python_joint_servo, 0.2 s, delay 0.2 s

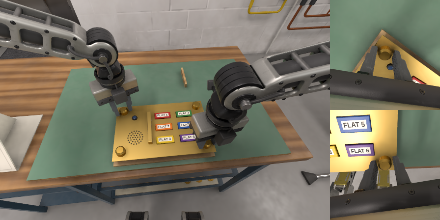R joints 95 38 -111 132 -99 74 -102, 295 -115 63, 0 0 -100, 28 -96 0, 31. L joints 107 32 -124 109 -83 62 100, 405 131 63, 0 0 -100, 49 -87 0, 31. Torso joints 425. Base. Head 0 53. Camera 114 0 450, 60 0 -80, 0 -100 0
right.servo_j([1.658, 0.671, -1.936, 2.302, -1.731, 1.290, -1.782])
right.gripper.move(0.031)
left.servo_j([1.871, 0.559, -2.173, 1.902, -1.452, 1.081, 1.745])
left.gripper.move(0.031)
torso.move(0.425)
base.move(0.000, 0.000, 0.000)
head.move(0.001, 0.930)

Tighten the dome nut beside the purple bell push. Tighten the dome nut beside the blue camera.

right.servo_j([1.679, 0.665, -1.956, 2.299, -1.719, 1.273, -2.431])
right.gripper.move(0.001)
left.servo_j([1.900, 0.544, -2.206, 1.903, -1.430, 1.054, 2.387])
left.gripper.move(0.004)
